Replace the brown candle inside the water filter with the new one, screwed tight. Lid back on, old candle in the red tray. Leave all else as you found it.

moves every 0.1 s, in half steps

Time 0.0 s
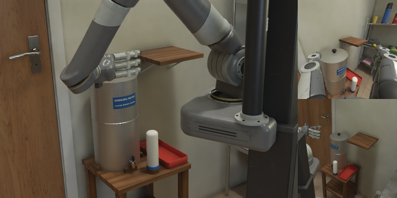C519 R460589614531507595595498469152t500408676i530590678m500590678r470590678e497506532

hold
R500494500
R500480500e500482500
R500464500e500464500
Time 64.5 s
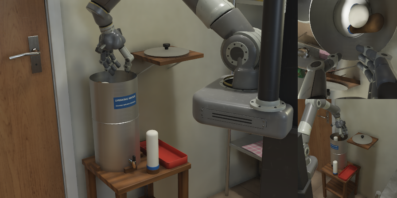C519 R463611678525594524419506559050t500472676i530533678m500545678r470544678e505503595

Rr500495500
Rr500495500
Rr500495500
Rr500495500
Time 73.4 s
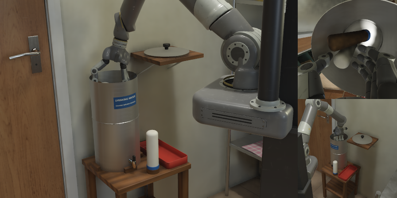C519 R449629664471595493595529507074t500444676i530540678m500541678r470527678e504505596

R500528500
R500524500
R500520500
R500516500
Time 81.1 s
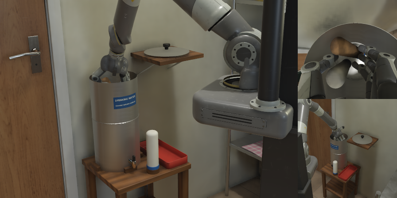C519 R450631674478588541597518513059t500462674i530540678m500544678r470527678e496504579

Rt500512501
Rt500512501
Rt500508500
Rt500500499
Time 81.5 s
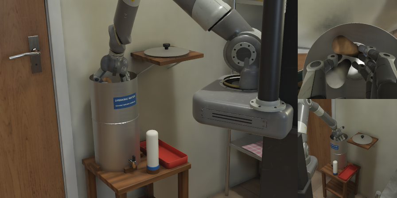C519 R450631674478588541597519513048t500473675i530540678m500544678r470527678e496504579

Rt500491497
Rt500492496
R502500501500504500500t500493495
R502500504500508500500t500490497
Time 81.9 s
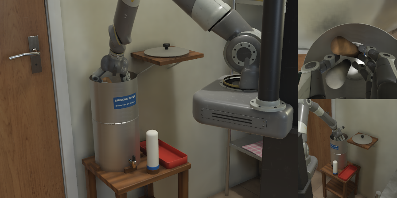C519 R450631674479588541598519511056t500465671i530540678m500544678r470527678e495504579

R502500507501512498500t500491500
R504500508503516497500t500492504
R504500511503520497500t500501505
R506502515500524497500
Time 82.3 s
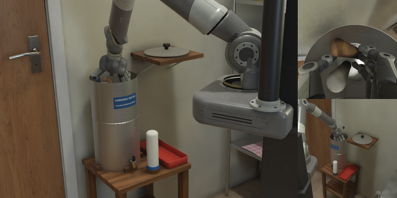C519 R451631676485588545599517499063t500457674i530540678m500544678r470527678e489509573

R507502516501526496500
R507504511501526496500t500502502
R506502508501524496500t500501502
R508500509501522496500t500501502
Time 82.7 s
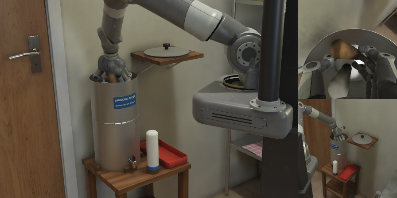C519 R452632678496589546597514480061t500460677i530540678m500544678r470527678e481519566

R508500512503520497500t500501502
R505502507501518498500
R505502504500514497500t500501501
R505502504500510497500
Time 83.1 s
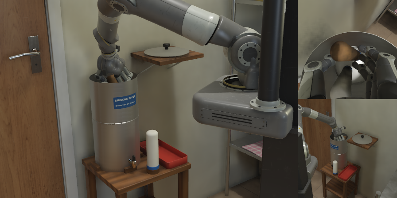C519 R454632680504588547594513468061t500460678i530540678m500544678r470527678e476526563

R505502504501508498500
hold
R500500500500500500500
hold
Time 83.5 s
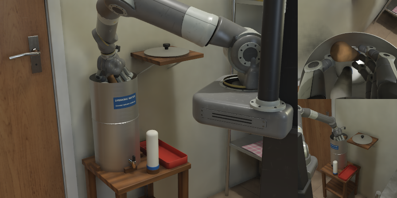C519 R454632680505588547593513466060t500461678i530540678m500544678r470527678e475528562

hold
Ri500491500
hold
Ri500491500
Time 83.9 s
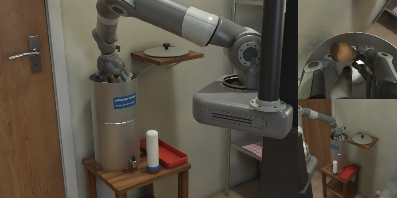C519 R454632680505588547593513466060t500461678i530533678m500544678r470527678e475528563

Ri500491500
Ri500493500
hold
Ri500497500
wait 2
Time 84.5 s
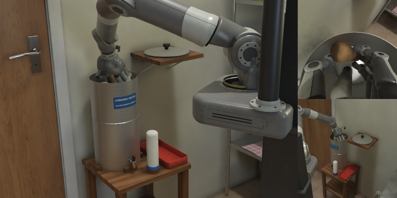C519 R454632680505588547593513466060t500461678i530525678m500544678r470527678e475528563

Ri500492499
Ri500491500
hold
Ri500490499
Ri500489497
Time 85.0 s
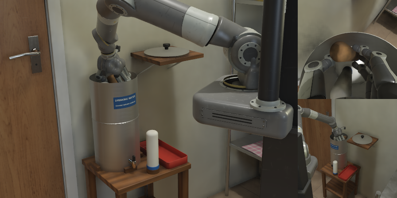C519 R454632680505588547593513466061t500460679i530522680m500544678r470527678e475528562

Ri500489496
Ri500491496
Ri500493497
hold
hold
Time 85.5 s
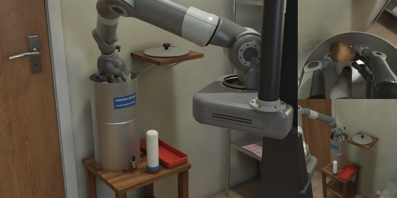C519 R454632680505588547593512466062t500459679i530521679m500544678r470527678e475528562

R500498500502504501500
R501498496504508501500
R501498493506510499500
R500498490506514499500
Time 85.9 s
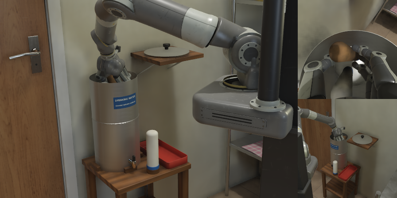C519 R454632679507587549591514462062t500459679i530521679m500544678r470527678e474530559

R502498488509518502500
R501498486510520503500
R503498484509522505500
R503498487508524506500
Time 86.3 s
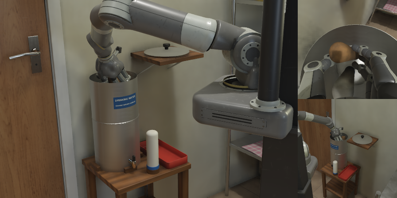C519 R455632677512584552585518451062t500459679i530520679m500544678r470527678e471537552

R504498488506524508500
R503498490504524508500
R505498491502524510500
R505498494502522510500
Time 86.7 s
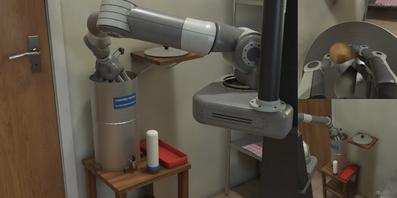C519 R456631674517583553572526435062t500458679i530520678m500544678r470527678e470542548

R505498494501518508500
R504498495501514508500
R503500497502512507500
R503500497501508506500
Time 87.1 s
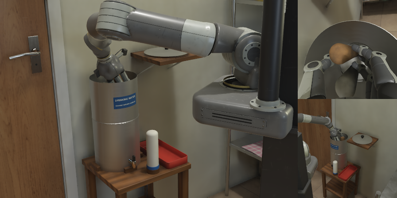C519 R457631673518584552561531428062t500458679i530520678m500544678r470527678e469544546

R501500498500504503500
hold
hold
hold
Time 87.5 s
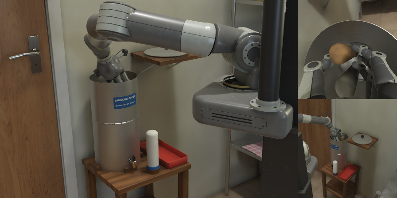C519 R457631673518584551560532426062t500458679i530520678m500544678r470527678e469544546

Rt500499500i500508500m500496500r500496500
Rt500499500i500507499
Rt500501500
Rt500501500i500507499
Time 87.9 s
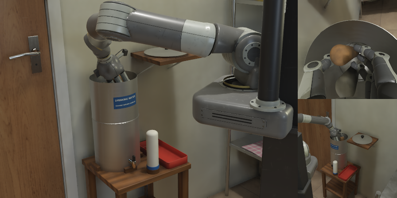C519 R457631673518584551560532427059t500458679i530526677m500541678r470523678e469544546

Ri500504500
Ri500502501
Ri500499501
hold
hold
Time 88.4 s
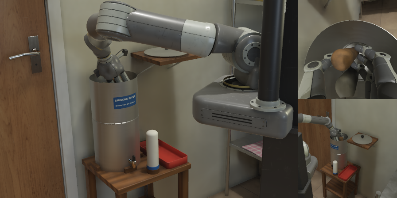C519 R457631673518584551560532427059t500459679i530529678m500541678r470523678e469544546

R500496500498500496500
R502490501497502495500
R503488500496502492500
R504486498496502489500
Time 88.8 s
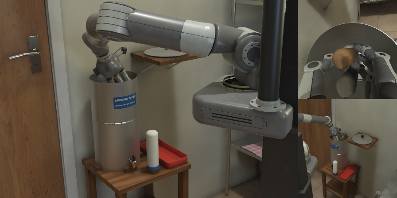C519 R458629673522584550560528425059t500459679i530528678m500541678r470523678e469544547

R501484498495504491500
R501486498495506491500
R503488500495508491500
R503488500495510491500
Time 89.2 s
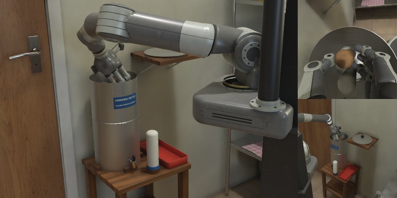C519 R458626672529584546560522423058t500459679i530528678m500541678r470523678e468546550

R506488499495512496500
R508490499497512500500
R513492500498512506500
R514496501496510507500
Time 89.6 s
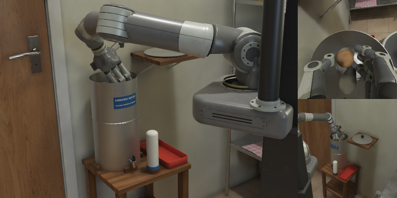C519 R460624672534585540552519417058t500459679i530528678m500541678r470523678e468546553

R510498503493506505500
R503498503490504502500
R500498503490502500500
R502498504491500498500
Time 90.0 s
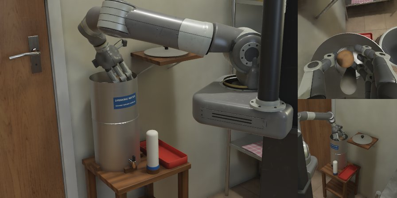C519 R461624672534588534548515414058t500459679i530528678m500541678r470523678e469543557

hold
hold
hold
hold
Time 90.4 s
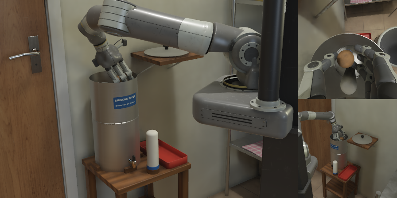C519 R461623673534588532549513413058t500459679i530528678m500541678r470523678e469543559

R501500498
R502500494
R504498493
R505498494
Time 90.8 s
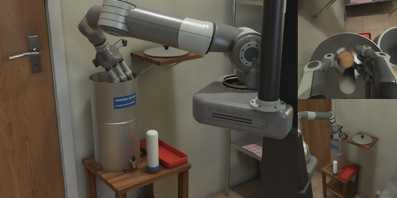C519 R462623672534588532549513414058t500459679i530528678m500541678r470523678e470542558

R504500495
R503500497
hold
hold
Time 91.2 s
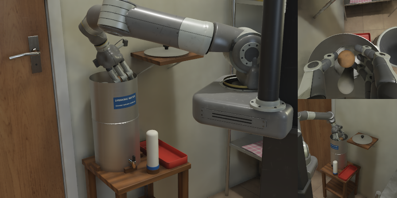C519 R462623671534588532549513414058t500459679i530528678m500541678r470523678e470542557

hold
hold
hold
hold
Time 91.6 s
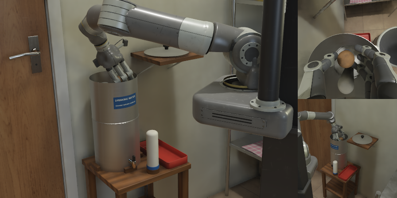C519 R462623671534588532549513414058t500459679i530528678m500541678r470523678e470542557

hold
hold
R502498504497502500500
R504498508496504499500
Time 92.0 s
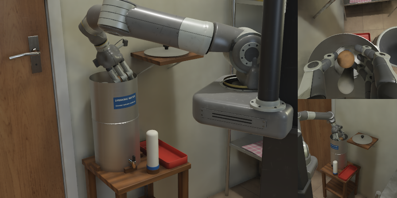C519 R463623671534589531548512413058t500459679i530528678m500541678r470523678e470542558

R506498512494504498500
R504498511493504499500
R504498511493502499500
R505498509496502499500
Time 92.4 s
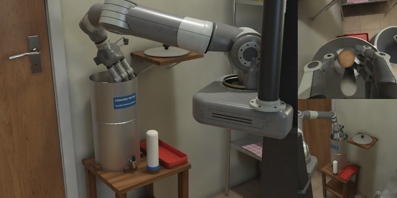C519 R464623674536590526546507411058t500459679i530528678m500541678r470523678e470542564

R501500506
R495500503500500503500
R493500502502500504500
R493500502502500504500
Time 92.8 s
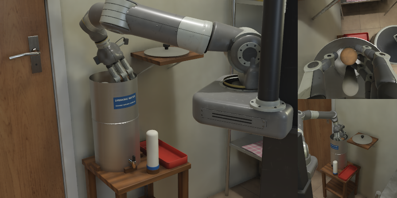C519 R463623674535590526545508411058t500459679i530528678m500541678r470523678e470542565

R493502502501500506500
R495502503502500504500
hold
hold
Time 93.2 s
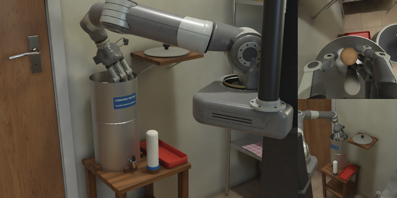C519 R462623675533591526545510411058t500459679i530528678m500541678r470523678e471542565

hold
Rt500512497i500495500m500495500r500495500
hold
Rt500511498i500495500m500495500r500495500
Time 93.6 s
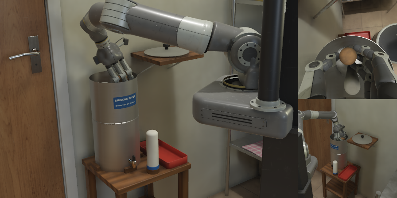C519 R462623675533591527545510411047t500467677i530525678m500537678r470520678e471542565

Rt500503499i500495500m500495500r500499500
Rt500502499i500499500m500499500
Rt500511496i500495498m500495499r500494498
Rt500521493i500491497m500491498r500490497
hold
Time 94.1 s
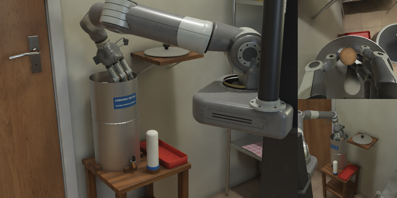C519 R462623675533591526545509411044t500468676i530524678m500535678r470520678e471542565

Rt500520494i500491497m500490498r500489496
Rt500520493i500489496m500489497r500489495
hold
hold
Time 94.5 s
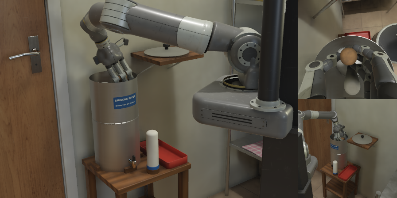C519 R462623675533591526545510411043t500469676i530523678m500536678r470519678e471542565

Rt500518495i500491498m500490498r500490497
R498498499
R498496499
hold
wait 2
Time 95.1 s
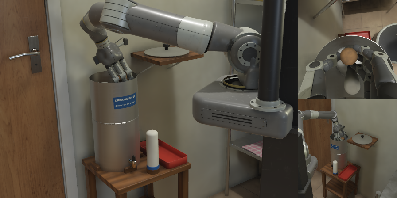C519 R462623675533591526545510411043t500470676i530524678m500536678r470519678e470542565

R500494500
R500490500
R500484500
R500476500
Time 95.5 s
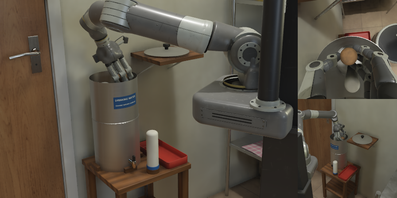C519 R462621675533591527545510411043t500470676i530524678m500536678r470519678e471541565

R500462500t500519494i500489496m500488497r500488496
R500448500500496500500t500522493i500487496m500486497r500487495
R498432499498486499500t500524491i500486495m500485496r500486494
R500420497498474499500
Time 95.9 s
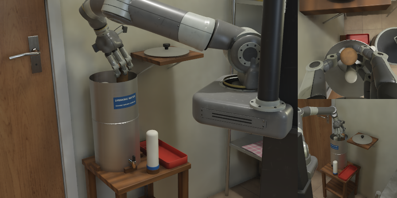C519 R461608675531591528552509415043t500470676i530523678m500536678r470519678e473534564

R503418497497456497500
R503420497497442495500r500487495
R501420496499434494500
R501418496499430494500
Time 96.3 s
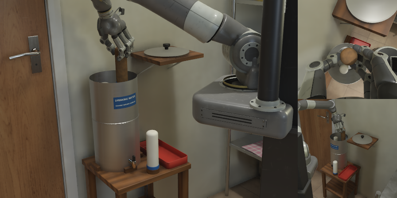C519 R461591674518590539585506447042t500470676i530523678m500536678r470518678e481517557

R501416496497430495500
R503420497497430495500
R512428494495430493500
R523438488495432493500
